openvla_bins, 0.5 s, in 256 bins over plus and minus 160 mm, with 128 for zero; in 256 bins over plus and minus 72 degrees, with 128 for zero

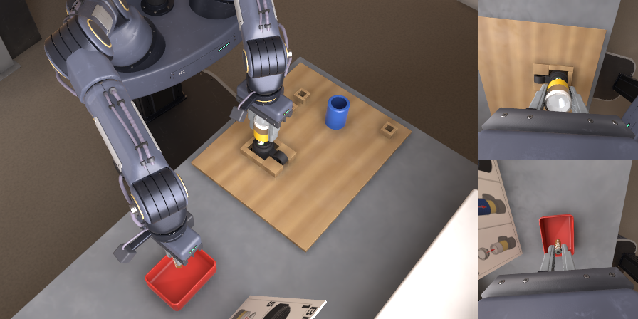R -118 177 1054, 2 54 84, -75 -55 37, 13. L 52 -66 1225, 2 54 84, -75 -55 37, 42. Base. Camera 1844, -2 -54 -84

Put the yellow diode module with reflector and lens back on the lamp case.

128 128 128 128 128 128 19 128 130 130 128 128 128 79 128 128 128
